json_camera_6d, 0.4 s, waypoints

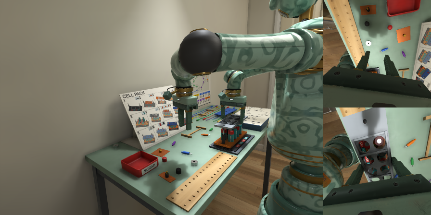R 349 61 875, 5 97 23, -74 -12 66, 80. L 94 71 708, 6 97 22, -42 -18 89, 42. Base. Camera 388, -5 -97 -22
{"right": {"position": [0.349, 0.061, 0.875], "rotation": [-0.672, 0.206, -0.712, -0.739, -0.116, 0.664], "gripper": 0.080}, "left": {"position": [0.094, 0.071, 0.708], "rotation": [-0.906, 0.146, -0.398, -0.419, -0.179, 0.890], "gripper": 0.042}, "base": [0.000, 0.000, 0.000]}

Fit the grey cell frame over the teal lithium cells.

{"right": {"position": [0.349, 0.065, 0.876], "rotation": [-0.672, 0.204, -0.712, -0.739, -0.117, 0.663], "gripper": 0.070}, "left": {"position": [0.094, 0.071, 0.708], "rotation": [-0.906, 0.146, -0.398, -0.419, -0.179, 0.890], "gripper": 0.042}, "base": [0.000, 0.000, 0.000]}
